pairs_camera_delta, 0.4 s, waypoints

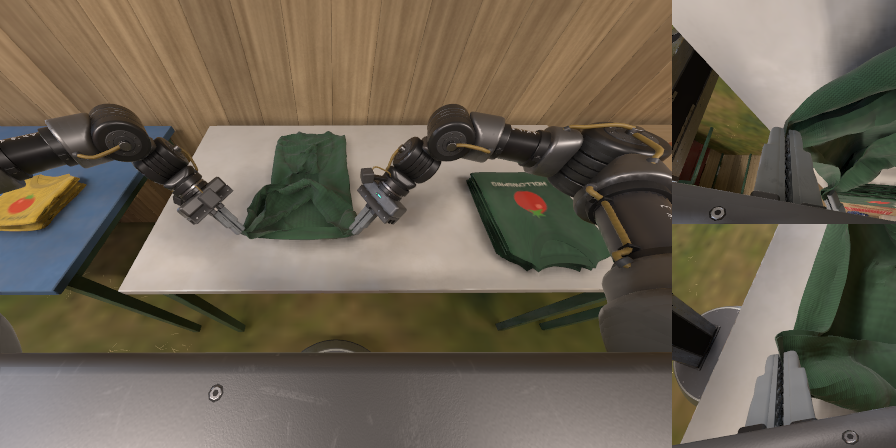R 50 11 563, -57 69 45, -49 -72 48, 3. L -247 11 564, 57 69 46, 49 -73 48, 2. Base. Head 0 55. Camera 579, 0 -57 -82

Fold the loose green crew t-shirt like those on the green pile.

R: position x=-3 y=+39 z=+9 rotation rx=+4.9 ry=-3.3 rz=-17.0 grip=+3 | L: position x=+2 y=+38 z=+9 rotation rx=+5.1 ry=+3.2 rz=+17.1 grip=-2 | base forward=+0 left=+0 turn_left=+0.0
